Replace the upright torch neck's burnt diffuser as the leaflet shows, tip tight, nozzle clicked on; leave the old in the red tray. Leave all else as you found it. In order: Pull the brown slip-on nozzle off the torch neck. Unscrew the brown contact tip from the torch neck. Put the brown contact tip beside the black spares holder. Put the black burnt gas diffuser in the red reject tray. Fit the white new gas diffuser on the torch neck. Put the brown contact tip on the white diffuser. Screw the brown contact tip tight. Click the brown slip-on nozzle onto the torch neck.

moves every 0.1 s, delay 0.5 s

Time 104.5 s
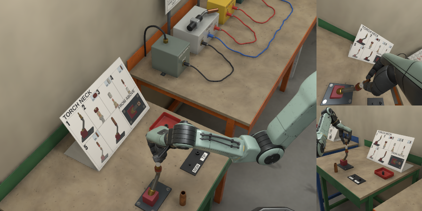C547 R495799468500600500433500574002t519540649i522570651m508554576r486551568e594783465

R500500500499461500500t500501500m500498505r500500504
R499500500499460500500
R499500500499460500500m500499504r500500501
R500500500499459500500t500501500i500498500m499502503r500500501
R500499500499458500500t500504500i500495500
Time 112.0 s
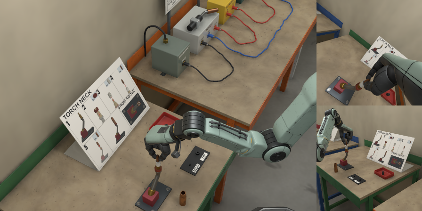C547 R495799468499600500422499563000t519543648i522568650m508554576r486552567e594783466

R500500501500483499500
R500500501500470500500t501500499i500501499
R500500501500462500500t501500500i500501500
R501501500500459500500t500497499i499504500
R500501500500459500500
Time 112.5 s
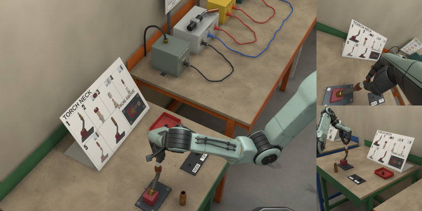C547 R495799468499600500460499592001t518541649i522569650m508554576r486552567e587779461

R500500500499460500500t500497500m500500502r500499502
R500500500499460500500i500502500r500498506
R500500500499460501500i500502501m500499508r500499506
R500500500499461501500m500499505r500499507
R499500501499461500500m500499508r500499506
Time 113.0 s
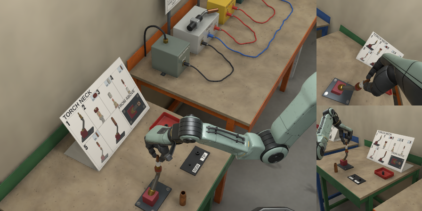C547 R495799468500600501414500551005t519539648i521572650m508554576r486552567e597785469

R499500500499460500500m499500506r500498505
R499500500499459500500i500497499m499500506r500499503
R500499500499457500500t500504500i500494499
R500499500499456499500i500494500r500500501
R500499500499458499500t500504500
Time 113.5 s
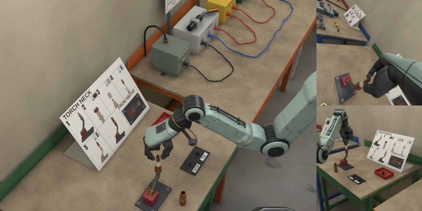C547 R495799468500600501402500479009t519536648i521575651m508553583r487550575e597785476

R500499500499463499500t500504500
R500499500499472499500t500504500i500500499
R500499500499486500500t500502500
Rt500504498i501493498m500500499r500500499
Rt501509497i502487497m501500496r500500497
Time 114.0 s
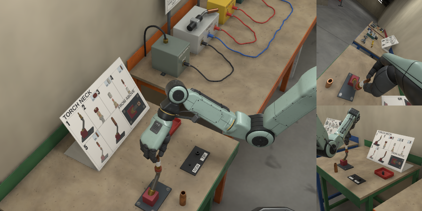C547 R495799468499600501447500415003t519540648i521570650m507552589r487548580e582777483

Rt502514495i503483495r500500496
R501500500500506499500m500500496r500500496
R501500501500519499500m500500496r500500497
R501500501500531500500t502514496m500500496r500500497
R501500501500539501500m500500496r500501497
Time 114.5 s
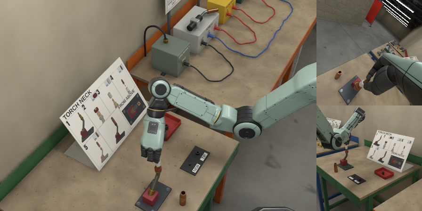C547 R495799468499600500477499403000t519542648i521569650m508553589r487548579e576773485

R501500501500543500500m500500496r500501497
R501500500501543500500m500500496r500501497
R501500500501541501500
R501500500500540501500t504514496m500501497r500501497
R501500500500540500500
